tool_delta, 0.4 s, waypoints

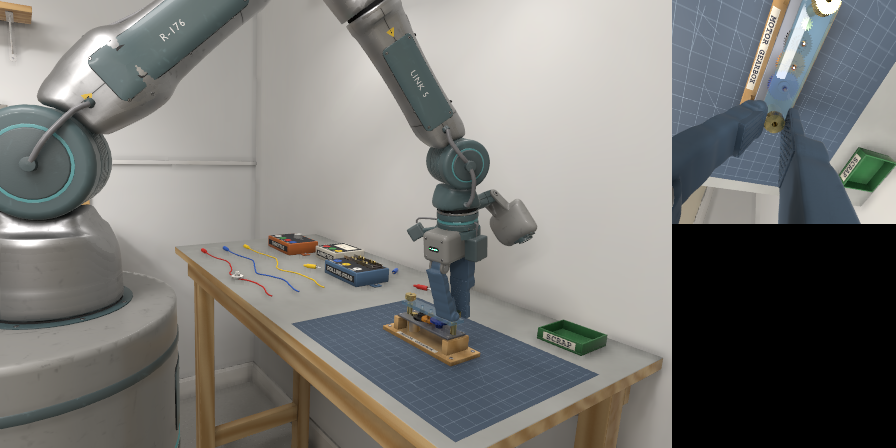R 215 267 734, 12 99 11, 76 -16 63, 18. Base. Camera 344, 1 17 98, 100 -4 0

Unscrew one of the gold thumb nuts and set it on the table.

R507497500500519394482 B500500500
